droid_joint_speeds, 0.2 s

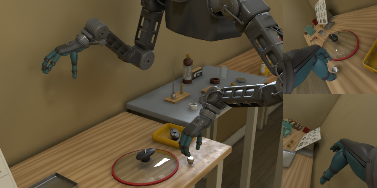R joints 3 12 -17 128 -7 -74 21, 523 -172 1144, 34 -1 -94, 94 0 34, 96, tips 15 -12 123, 21 106 124, 4 106 125, -13 107 122. L joints -11 53 -79 123 -41 -72 100, 141 160 862, 0 0 -100, -100 -4 0, 51, tips 15 -14 125, 21 -79 125, 4 -80 125, -13 -80 122. Torso joints 631. Base. Camera 995 1214 1622, -48 -80 -37, -86 52 0

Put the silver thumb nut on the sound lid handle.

[0.00, 0.00, 0.00, 0.00, 0.00, 0.00, 0.00, 0.00, 0.000, 0.000, 0.000, 0.000, 0.000, 0.000, 0.000, 0.000, 0.000, 0.000, 0.000, 0.000, 0.00, -0.07, 0.01, -0.17, -0.02, 0.09, 0.06, 0.58, 0.000, -0.012, 0.000, 0.000, 0.013, 0.000, 0.000, 0.013, 0.000, 0.000, 0.013, 0.000, 0.000, 0.000, 0.000, 0.00]
